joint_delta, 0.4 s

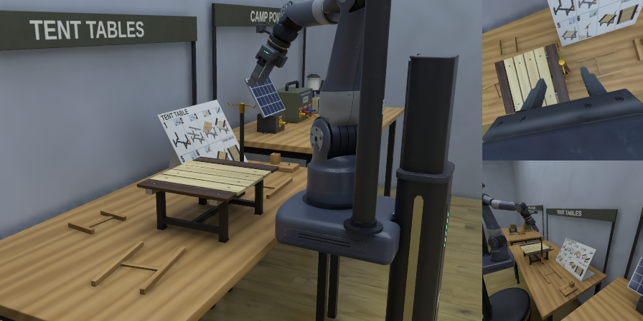R joints 41 -7 101 23 64 -49, 369 -166 397, 51 2 -86, 3 -100 0, 66. Torso joints 469. Base. Camera -316 1261 563, 44 -86 -26, -89 -46 0

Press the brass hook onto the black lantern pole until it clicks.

R510491487499525499510 B500500500
